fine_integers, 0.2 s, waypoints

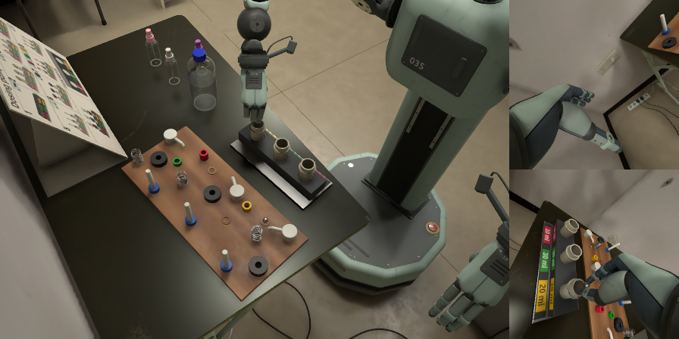R 404 -232 117, 1 0 -100, 69 72 0, 4, tips 13 26 104, 13 48 105, 6 37 59, -8 34 53. L 486 281 216, 0 0 -100, -100 0 0, 81, tips 13 10 103, 18 -89 104, 3 -89 105, -11 -90 102. Base. Camera 845 208 827, -39 -40 -83, -73 69 1
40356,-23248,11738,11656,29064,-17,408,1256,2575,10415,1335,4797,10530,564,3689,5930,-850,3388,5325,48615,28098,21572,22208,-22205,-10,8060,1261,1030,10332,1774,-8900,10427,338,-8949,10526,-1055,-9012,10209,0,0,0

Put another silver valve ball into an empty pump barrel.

40073,-23124,11267,11980,28982,-48,0,1270,2901,10345,1337,4485,10435,547,3662,6047,-851,3389,5315,48653,28156,21547,22214,-22211,1,8060,1261,1030,10332,1774,-8900,10427,338,-8949,10526,-1055,-9013,10209,-12,17,-3
